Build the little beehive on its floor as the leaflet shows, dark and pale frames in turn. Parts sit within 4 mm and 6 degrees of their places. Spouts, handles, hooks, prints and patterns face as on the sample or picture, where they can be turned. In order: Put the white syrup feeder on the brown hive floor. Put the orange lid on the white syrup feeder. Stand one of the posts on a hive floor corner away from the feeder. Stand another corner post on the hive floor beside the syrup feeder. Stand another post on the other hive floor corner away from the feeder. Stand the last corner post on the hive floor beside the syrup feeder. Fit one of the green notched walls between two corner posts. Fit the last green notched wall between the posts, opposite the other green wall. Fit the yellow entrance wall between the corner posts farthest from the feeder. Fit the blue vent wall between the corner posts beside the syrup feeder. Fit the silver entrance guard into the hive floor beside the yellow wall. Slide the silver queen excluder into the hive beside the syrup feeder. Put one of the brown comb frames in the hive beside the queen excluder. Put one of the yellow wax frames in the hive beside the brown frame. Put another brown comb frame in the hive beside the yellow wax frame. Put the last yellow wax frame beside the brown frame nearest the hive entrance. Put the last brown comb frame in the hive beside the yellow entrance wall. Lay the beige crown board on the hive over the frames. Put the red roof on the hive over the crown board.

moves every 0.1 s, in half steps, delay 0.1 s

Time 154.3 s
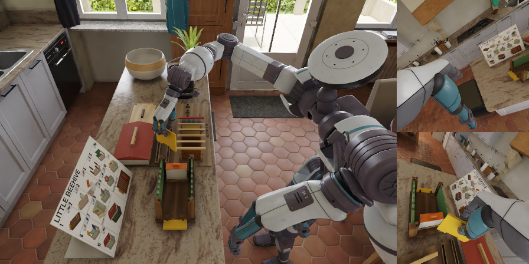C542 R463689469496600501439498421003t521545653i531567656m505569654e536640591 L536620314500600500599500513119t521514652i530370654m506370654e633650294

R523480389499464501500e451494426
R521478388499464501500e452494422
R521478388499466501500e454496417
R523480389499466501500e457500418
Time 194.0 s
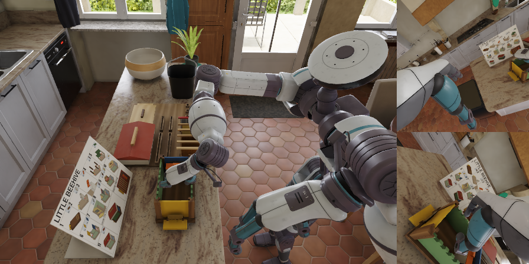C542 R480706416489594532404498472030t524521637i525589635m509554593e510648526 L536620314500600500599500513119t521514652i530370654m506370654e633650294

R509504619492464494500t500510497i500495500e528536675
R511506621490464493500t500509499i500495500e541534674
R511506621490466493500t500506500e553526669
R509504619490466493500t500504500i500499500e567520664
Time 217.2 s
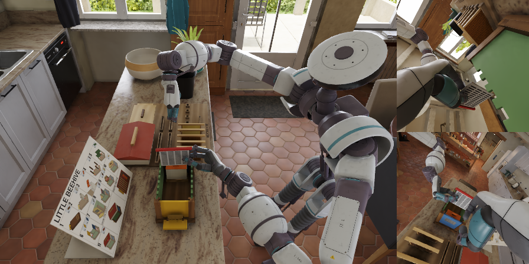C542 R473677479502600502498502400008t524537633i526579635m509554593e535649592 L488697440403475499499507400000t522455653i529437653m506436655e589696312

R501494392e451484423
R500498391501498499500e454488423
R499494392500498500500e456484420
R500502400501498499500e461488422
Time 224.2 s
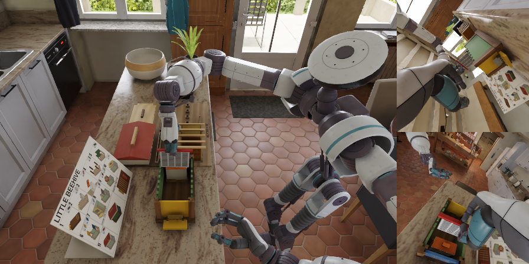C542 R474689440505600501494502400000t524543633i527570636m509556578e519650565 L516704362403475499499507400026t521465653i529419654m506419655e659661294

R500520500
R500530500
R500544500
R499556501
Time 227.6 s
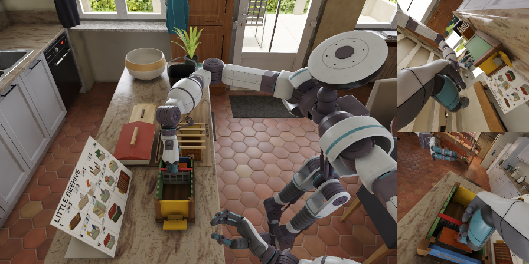C542 R474719440506600501493502400002t524541633i527572636m509556579e519664566 L516704362403475499499507400026t521465653i529419654m506419655e659661294

R500480500t500498500m500499508
R500478500m500500506
R500476506e501482504
R504476516
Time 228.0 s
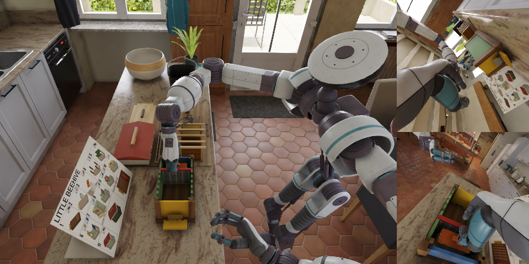C542 R474715440506600501493502400008t524538633i526579636m509554592e519662567 L516704362403475499499507400026t521465653i529419654m506419655e659661294

R508482536
R515488557500498500500
R518494581500498503500
R523500599e549500583
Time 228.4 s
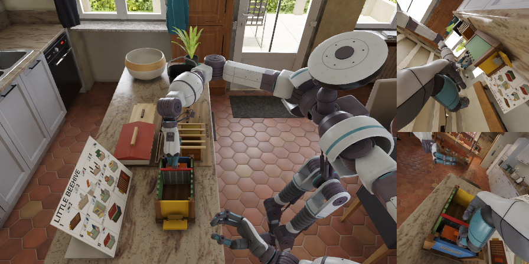C542 R476712446506600501493502400008t524538633i526579636m509554592e522661572 L516704362403475499499507400026t521465653i529419654m506419655e659661294

R525506607500498503500e559502590
R528510610e563506589
R527512611499498501500e569510586
R527514611499498501500e572510581
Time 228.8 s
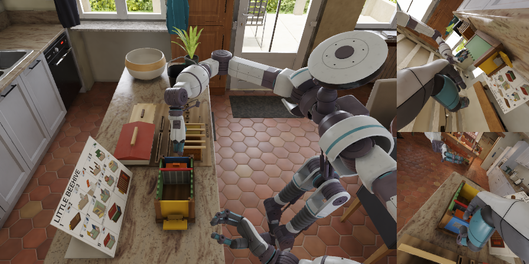C542 R481713470503600501494501400008t524538633i526579636m509554592e537662595 L516704362403475499499507400026t521465653i529419654m506419655e659661294

R525514610500498503500e575508578
R527522609501498501500e575508572
R526524604500498500500e574508565
R522520594499498501500
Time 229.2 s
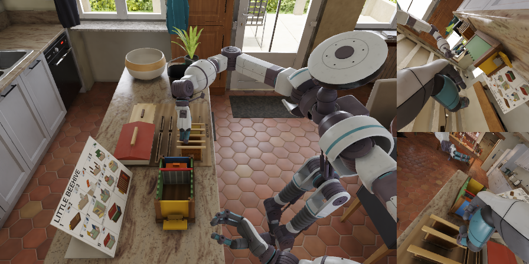C542 R486716490501600500496500400008t524538633i526579636m509554592e548664607 L516704362403475499499507400026t521465653i529419654m506419655e659661294

R517524574
R512526551 L500502500
R506524527
R502522511503498500500
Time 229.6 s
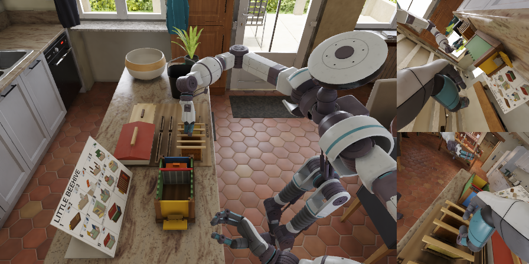C542 R489721506500600499496499400008t524538633i526579636m509554592e561665616 L516704362403475499499507400026t521465653i529419654m506419655e659661294

R500514503
hold
hold
hold
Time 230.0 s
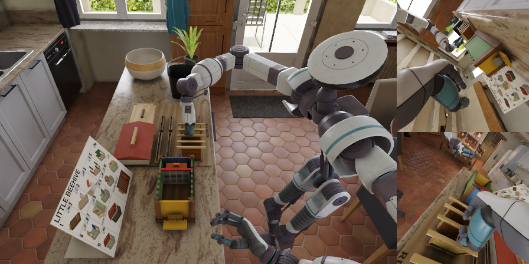C542 R490724508500600500497500400008t524538633i526579636m509554592e561666617 L516704362403475499499507400026t521465653i529419654m506419655e659661294

R500510500
R501522499t500502500i500497500
R501526499t500505500i500494500
R499522499t500505500i501494500
R500514500i501494500
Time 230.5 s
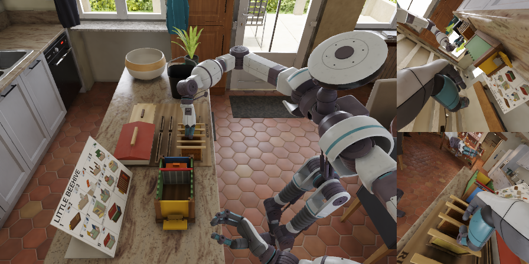C542 R490727508500600500497500400005t524540633i526576636m509554592e561667617 L516704362403475499499507400026t521465653i529419654m506419655e659661294

R500510500t500503500i501494500
Rt500503500i500494500
Rt500499500i500497500
Rt501501498i501498498
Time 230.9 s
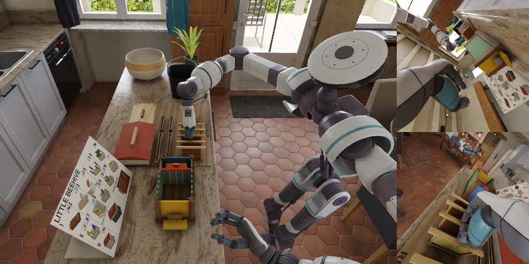C542 R490729508500600500497500400000t524543634i527570637m509554592e561668617 L516704362403475499499507400026t521465653i529419654m506419655e659661294

Rt501504497i501496497m500500497
Rt501506497i501495497m500499496
hold
R500494500t501507497i501494497m500500496
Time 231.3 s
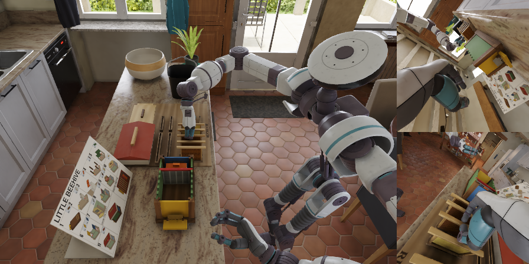C542 R490729508500600500497500400000t524542633i527569636m509554590e561668617 L516704362403475499499507400026t521465653i529419654m506419655e659661294

R500486500m500500496
R500472500m500500496e503486503
R500460500m500500496e501482501
R500444497e501480501
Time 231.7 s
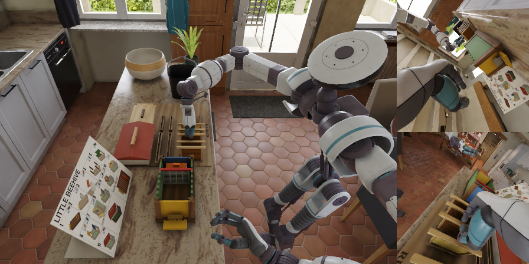C542 R490727508500600500497500400000t524542633i527569636m509554585e561667617 L516704362403475499499507400026t521465653i529419654m506419655e659661294

R499432493m500500496e496480498
R498424489e489478494
R495424483e483478491
R494430476m500502498
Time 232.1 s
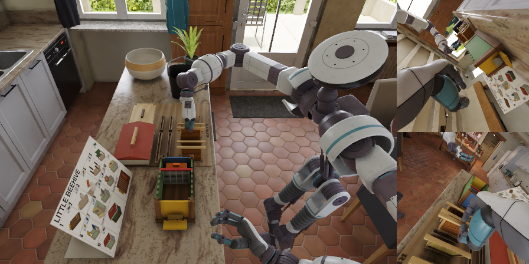C542 R489713507500600500497500400000t524542633i527569636m509554580e561663616 L516704362403475499499507400026t521465653i529419654m506419655e659661294

R493436471
R492442464500502500500
R490446457
R491454449
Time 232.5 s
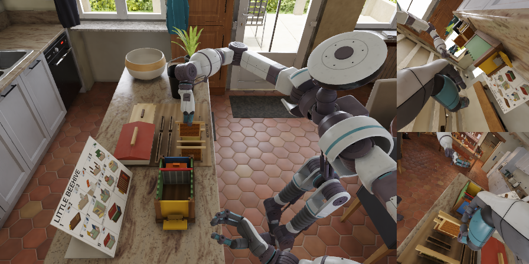C542 R488700501500600500497500400000t524542633i527569636m509556579e556659613 L516704362403475499499507400026t521465653i529419654m506419655e659661294

R487458441e456478461
R486466434e454474456
R484472430
R485480424
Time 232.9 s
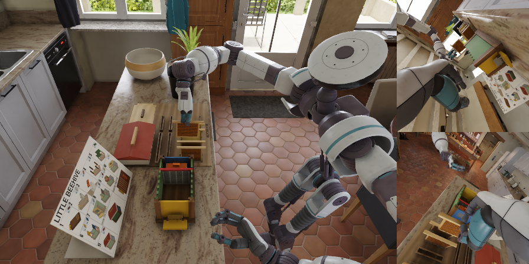C542 R486691489500600500497500400000t524542633i527569636m509556579e547655605 L516703362403475499499507400026t521465653i529419654m506419655e659661294

R483486420500500500500
R481488411
R478492403e442484428
R476496394e440480417
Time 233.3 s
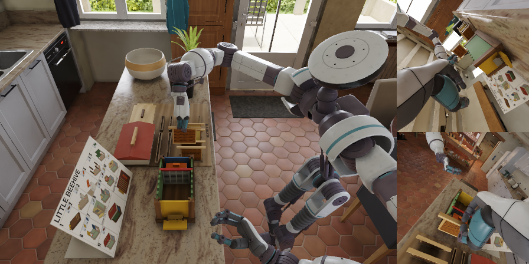C542 R482687470500600500497500400000t524542633i527569636m509556579e533652590 L516704362403475499499507400026t521465653i529419654m506419655e659661294

R478496390501500501500e443482414
R478498390e446488411
R477502393e451492412
R480508404e459496421
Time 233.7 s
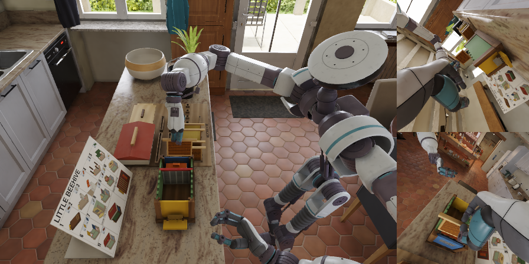C542 R478687451501600501497501400000t524542633i527569636m509556579e524649576 L516704362403475499499507400026t521465653i529419654m506419655e659661294

R485510422e469498431
R489520447e481506455
R494520473
R498518491
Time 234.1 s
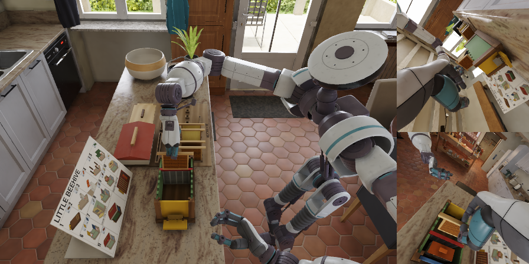C542 R475689434500600502497502400000t524542633i527569636m509556579e518649561 L516704362403475499499507400026t521465653i529419654m506419655e659661294

hold
hold
hold
hold
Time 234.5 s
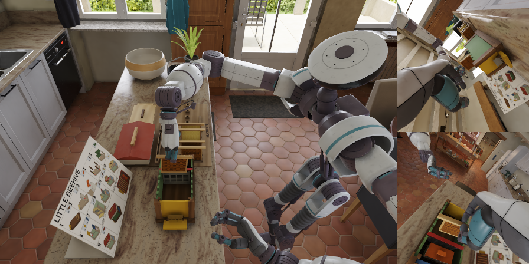C542 R474691433500600501497501400000t524542633i527569636m509556579e517650560 L516704362403475499499507400026t521465653i529419654m506419655e659661294

R499500499500504494500
R497500500499506490500
R497500500499508487500
R497500500500506489500
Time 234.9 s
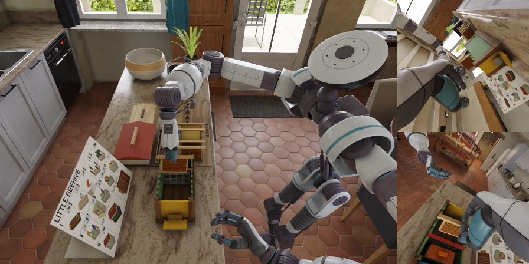C542 R474691433504600501494501400000t524542633i527569636m509556579e517651560 L516704362403475499499507400026t521465653i529419654m506419655e659661294

R499504501502504493500
R500512500
R500522500
R501530499
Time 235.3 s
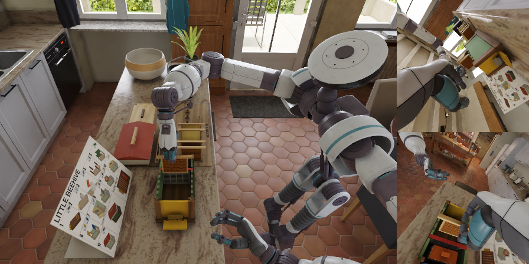C542 R474693433509600501491502400000t524542633i527569636m509556579e516652559 L516704362403475499499507400026t521465653i529419654m506419655e659661294

R500540500e500516503
R500550500e500518503
R500560500e501524507
R501566501e500532506
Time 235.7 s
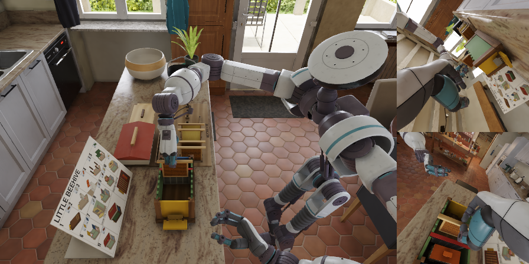C542 R474700433509600501491502400000t524542633i527569636m509556579e516655560 L516704362403475499499507400026t521465653i529419654m506419655e659661294

R500562500e501532504
R500552500e503524503
R500538500499500501500e501516501
R500526500
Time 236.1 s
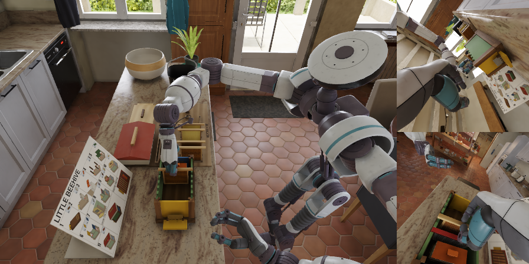C542 R474712433509600501491502400000t524542633i527569636m509556579e517660560 L516703362403475499499507400026t521465653i529419654m506419655e659661294

R500512500
hold
hold
hold
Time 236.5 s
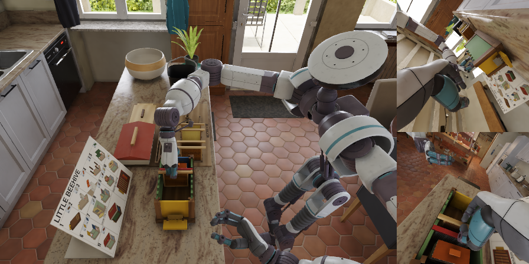C542 R474716433508600501491501400000t524542633i527569636m509556579e517662560 L516704362403475499499507400026t521465653i529419654m506419655e659661294

R500502500
R500504500
R500506500
R500508500
R500510500
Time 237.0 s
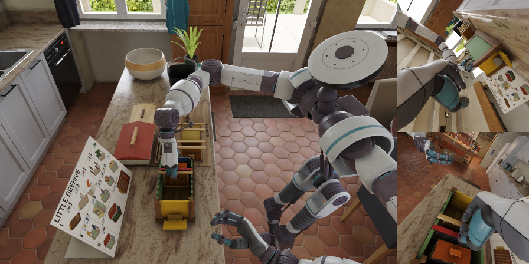C542 R474717433508600501491501400000t524542633i527569636m509556579e517663560 L516704362403475499499507400026t521465653i529419654m506419655e659661294

R500510500
R499510501
R499510501
R500508500
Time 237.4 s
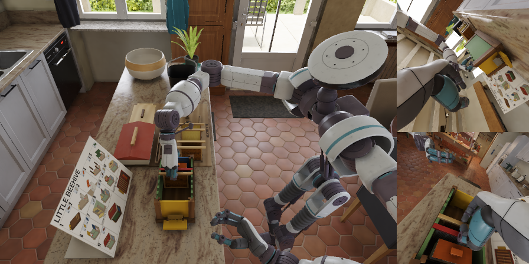C542 R474719433508600501491501400000t524542633i527569636m509556579e517664560 L516704362403475499499507400026t521465653i529419654m506419655e659661294

hold
hold
hold
R500500500t501505498i500496498
R500498500t500502499i500498499
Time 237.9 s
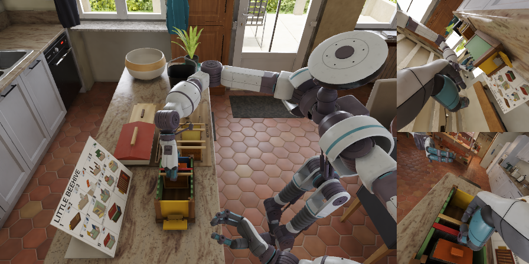C542 R474720433508600501491502400000t524542633i527569636m509556579e517664560 L516704362403475499499507400026t521465653i529419654m506419655e659661294

Rt500499500i500501500
hold
R500498500t500498500i500502500
R500496500t500497500i499506500m500499505
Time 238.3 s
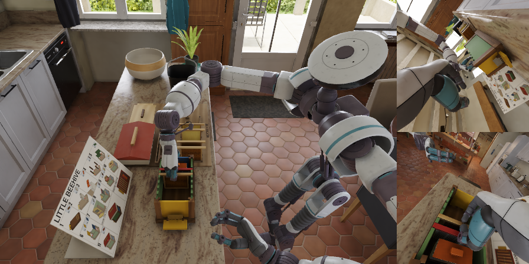C542 R474719433508600501491502400001t524542633i527570636m509556579e517664560 L516704362403475499499507400026t521465653i529419654m506419655e659661294

R500490500t500494500i499508500m500498509
R500486500t500496500m500498509
R500480500t501499500m500500508
R500478503i500501499m500501505
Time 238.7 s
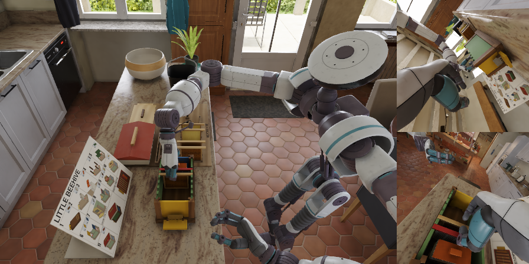C542 R474717433508600501491501400008t524537633i526578636m509553589e517663560 L516704362403475499499507400026t521465653i529419654m506419655e659661294

R501474507m500501504
R502476517i500501500e505482514
R506480538
R510486564
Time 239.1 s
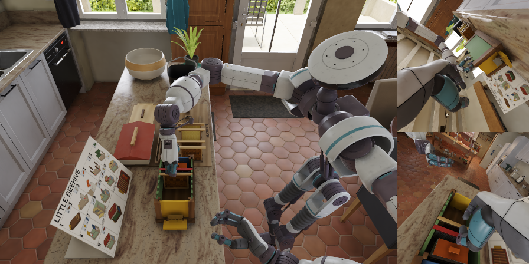C542 R474712436508600501491502400008t524538633i526579635m509554593e518660564 L516704362403475499499507400026t521465653i529419654m506419655e659661294

R515492590
R517498607500498503500e546500588
R518502614e554500591
R519506615500498503500e559504590
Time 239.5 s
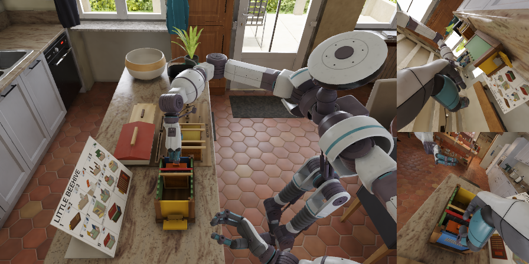C542 R477711454506600501492501400008t524538633i526579636m509554593e524661576 L516704362403475499499507400026t521465653i529419654m506419655e659661294

R520506613e563508586
R521512614501498501500e566510583
R518508614e568506579
R519512615501496501500e572506575
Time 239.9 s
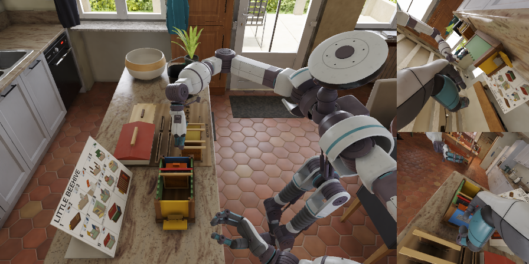C542 R481712477504600500493501400008t524538633i526579636m509554593e537662595 L516704362403475499499507400026t521465653i529419654m506419655e659661294

R519510615e574506571
R518506614500498503500e578502567
R519516615501498501500e577506563
R518510614500498503500e578502558
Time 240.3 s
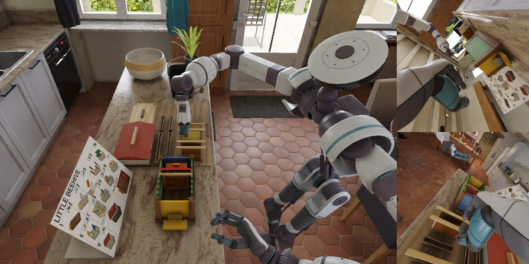C542 R485715504502600500495500400008t524538633i526579636m509554593e556663613 L516704362403475499499507400026t521465653i529419654m506419655e659661294

R517516612500498503500e579502553
R517518610
R516522594
R513530573501498499500
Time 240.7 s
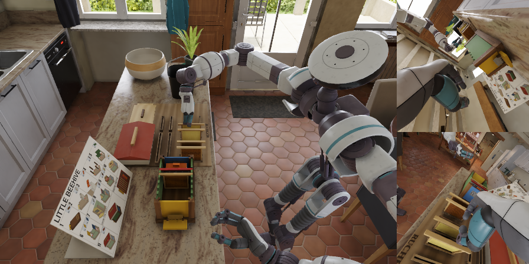C542 R488718524500600500496500400008t524538633i526579636m509554593e568664621 L516703362403475499499507400026t521465653i529419654m506419655e659661294

R505528541
R501524518
R500516503
hold
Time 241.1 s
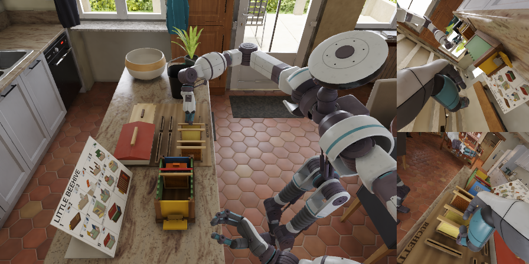C542 R489723532500600500497500400008t524538633i526579636m509554593e575665625 L516704362403475499499507400026t521465653i529419654m506419655e659661294

hold
hold
R500510500
R500520500t500502500i500498500
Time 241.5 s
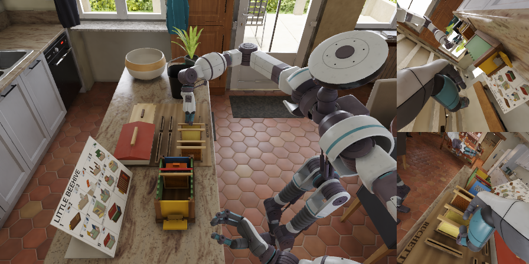C542 R489724532500600500497500400008t524538633i526579636m509554593e575665625 L516704362403475499499507400026t521465653i529419654m506419655e659661294

R500526500t500505500i501495500
R500522500i501495500
R501516501i501495500
R501508501t499502500i500495500
